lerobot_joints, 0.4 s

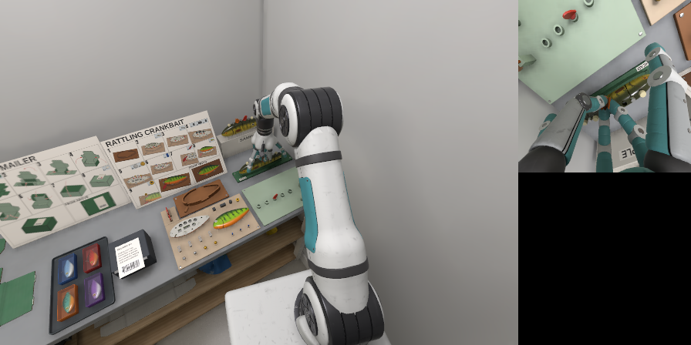R joints 2 43 82 0 54 -18, 682 -23 109, -1 0 -100, 96 27 -1, 1, tips 0 -7 145, 91 -30 145, 6 7 147, -6 7 146, -90 -29 145. Torso joints 699. Base. Camera 19 168 814, 63 -16 -76, -25 -97 0
{"j1.pos": 2.2, "j2.pos": 43.5, "j3.pos": 82.3, "j4.pos": -0.1, "j5.pos": 54.5, "j6.pos": -17.8, "grip.pos": 0, "thumb_x.pos": 0.0, "thumb_y.pos": -6.6, "thumb_z.pos": 145.4, "index_x.pos": 90.8, "index_y.pos": -29.7, "index_z.pos": 144.6, "middle_x.pos": 6.1, "middle_y.pos": 6.9, "middle_z.pos": 147.3, "ring_x.pos": -5.8, "ring_y.pos": 7.2, "ring_z.pos": 146.3, "little_x.pos": -89.8, "little_y.pos": -29.1, "little_z.pos": 144.6, "t1.pos": 698.5, "forward.pos": 0.0, "left.pos": 0.0, "turn_left.pos": 0.0}

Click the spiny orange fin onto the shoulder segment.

{"j1.pos": -0.4, "j2.pos": 50.8, "j3.pos": 71.6, "j4.pos": 0.3, "j5.pos": 57.3, "j6.pos": -15.0, "grip.pos": 0, "thumb_x.pos": 0.0, "thumb_y.pos": 7.8, "thumb_z.pos": 135.8, "index_x.pos": 89.1, "index_y.pos": -28.8, "index_z.pos": 144.5, "middle_x.pos": -3.0, "middle_y.pos": -4.0, "middle_z.pos": 138.4, "ring_x.pos": 3.1, "ring_y.pos": -5.4, "ring_z.pos": 137.3, "little_x.pos": -90.1, "little_y.pos": -29.3, "little_z.pos": 144.7, "t1.pos": 698.7, "forward.pos": 0.2, "left.pos": 0.0, "turn_left.pos": 0.0}
